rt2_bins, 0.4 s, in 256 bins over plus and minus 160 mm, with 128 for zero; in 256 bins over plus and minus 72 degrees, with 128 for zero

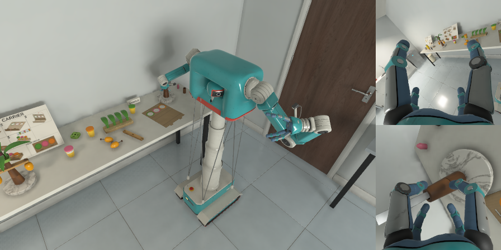R -6 -667 134, -46 -54 -71, 86 -8 -50, 57, tips 0 -35 123, 36 0 124, 0 35 123, -36 0 123. L 188 468 522, 72 -69 -13, -66 -73 21, 126, tips 0 73 123, 73 0 123, 0 -73 123, -73 0 123. Base. Camera 978 828 1163, -50 -59 -64, -78 63 2

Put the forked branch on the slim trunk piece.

0 188 169 145 119 111 117 155 128 130 128 123 128 127 128 123 127 133 128 127 128 128 128 128 128 128 0 128 128 128 128 128 128 128 128 128 128 128 128 128 128 128
